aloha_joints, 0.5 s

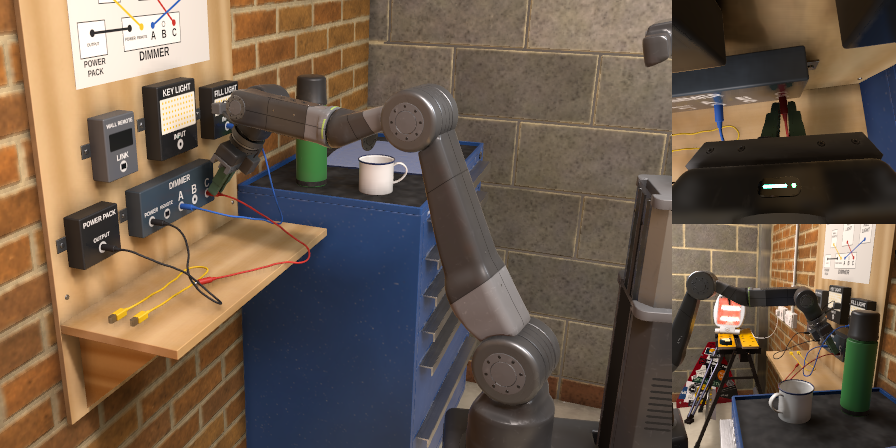R joints 24 34 52 5 61 -10, 671 -317 130, 54 -14 -83, -26 -97 0, 11. Torso joints 278. Base. Camera 188 1148 589, 15 -93 -33, -99 -16 1
[0.410, 0.593, 0.899, 0.095, 1.063, -0.169, 0.10, 0.278, 0.000, 0.000, 0.000]

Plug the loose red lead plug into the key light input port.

[0.417, 0.583, 0.898, 0.121, 1.069, -0.197, 0.21, 0.278, 0.000, 0.000, 0.000]
